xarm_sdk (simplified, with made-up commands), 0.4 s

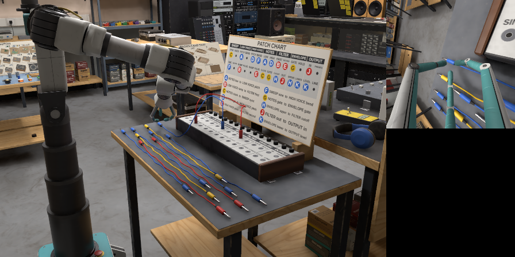R 472 207 52, 11 67 -73, -12 -72 -68, 25, tips 0 -19 199, 16 9 199, -17 9 200. Base. Camera -19 -1448 607, 34 88 -34, 93 -37 -2
arm.set_servo_cartesian([471.6, 207.4, 52.0, -137.2, 0.1, -9.6])
arm.set_gripper_position(120)
arm.move_thumb(0.0, -18.7, 199.2)
arm.move_index(16.4, 8.9, 199.0)
arm.move_middle(-16.7, 9.0, 199.6)
base.move(0.0, 0.0, 0.0)

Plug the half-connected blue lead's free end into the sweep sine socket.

arm.set_servo_cartesian([472.6, 211.2, 44.8, -137.2, 0.0, -10.5])
arm.move_thumb(0.0, -18.6, 199.2)
arm.move_index(16.2, 9.2, 198.9)
arm.move_middle(-16.7, 8.9, 199.6)
base.move(0.0, 0.1, 0.0)
